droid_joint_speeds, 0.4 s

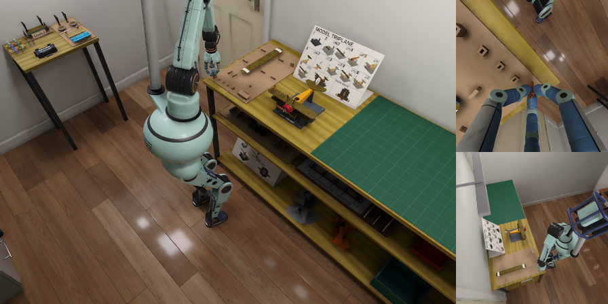R joints -45 31 121 -12 22 -64, 268 301 847, -1 2 -100, -49 87 2, 5, tips 0 -10 147, 9 5 146, -10 6 146. Torso joints 277. Base. Camera -410 -1110 2016, 30 57 -77, 86 -51 -4

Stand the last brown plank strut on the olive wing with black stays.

[0.04, -0.23, 0.06, 0.07, 0.17, -0.10, 1.00, 0.000, 0.000, 0.000, 0.000, 0.000, 0.000, 0.000, 0.000, 0.000, 0.000, 0.000, 0.000, 0.000]
